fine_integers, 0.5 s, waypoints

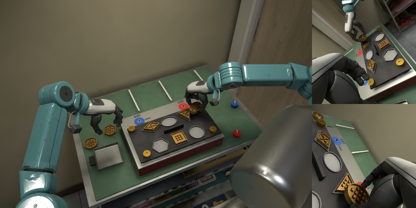R 566 -49 975, -1 0 -100, 89 45 -1, 22, tips 15 20 124, 15 70 125, 6 44 63. L 541 286 1046, 1 1 -100, -26 97 1, 46, tips 15 -16 125, 24 -77 126, 6 -77 126. Base. Camera 14 309 1683, 64 -23 -73, -37 -93 -3
56570,-4922,97526,-16402,-26736,87,2166,1479,2034,12426,1518,6964,12537,614,4436,6257,54145,28644,104572,-4034,31083,94,4573,1503,-1639,12451,2373,-7732,12563,616,-7691,12556,0,0,0

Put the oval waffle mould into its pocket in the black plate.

57294,3387,98226,-20205,-23988,-52,659,1531,3131,12230,1645,5934,12332,614,4439,6246,54132,28637,104587,-4034,31083,79,4619,1517,-1648,12453,2375,-7808,12562,594,-7732,12552,-4,-2,-1
